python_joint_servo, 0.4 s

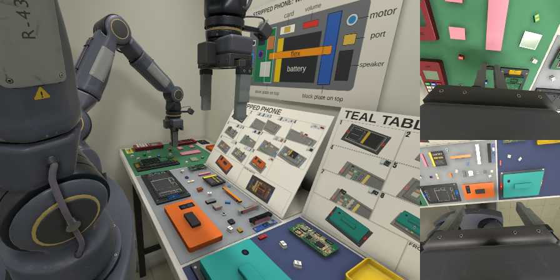R joints -20 1 7 100 -18 89 29, 339 -165 295, 0 0 -100, 0 -100 0, 110. L joints 4 27 -21 98 -12 49 -15, 442 378 59, 0 0 -100, 0 -100 0, 15. Torso joints 458. Base. Camera 114 -512 348, 48 83 -28, 87 -50 3
right.servo_j([-0.353, 0.013, 0.118, 1.745, -0.312, 1.550, 0.503])
right.gripper.move(0.110)
left.servo_j([0.077, 0.470, -0.364, 1.714, -0.213, 0.856, -0.267])
left.gripper.move(0.015)
torso.move(0.458)
base.move(0.000, 0.000, 0.000)

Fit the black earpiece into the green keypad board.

right.servo_j([-0.352, 0.014, 0.117, 1.744, -0.312, 1.549, 0.503])
left.servo_j([-0.085, 0.386, -0.384, 1.972, -0.292, 0.738, -0.059])
left.gripper.move(0.011)
